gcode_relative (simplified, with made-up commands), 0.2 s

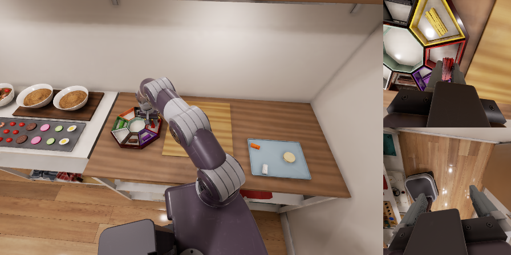R 379 -444 253, 0 0 -100, 0 -100 0, 94. L -150 657 70, 1 0 -100, 96 -28 1, 23. Base. Head 78 56. Camera -46 71 843, 12 55 -83, 98 -21 0

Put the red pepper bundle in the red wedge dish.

T2 G91 G1 X-4.4 Y2.8 Z-1.2 A0.0 B0.0 C0.0 S21.0
